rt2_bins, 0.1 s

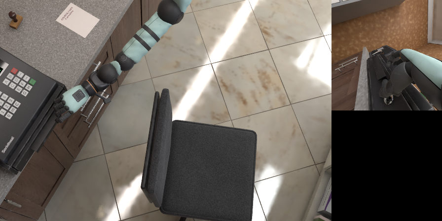R 754 6 983, 74 -33 -59, 67 35 65, 20, tips 15 22 108, 23 72 110, 5 44 74, -11 40 66, -27 38 60. Base. Camera 838 599 2450, -25 -22 -94, -74 67 4

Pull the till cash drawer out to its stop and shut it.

0 133 127 127 128 128 128 211 128 128 128 128 127 128 128 128 128 128 128 128 128 128 128 128 128 128
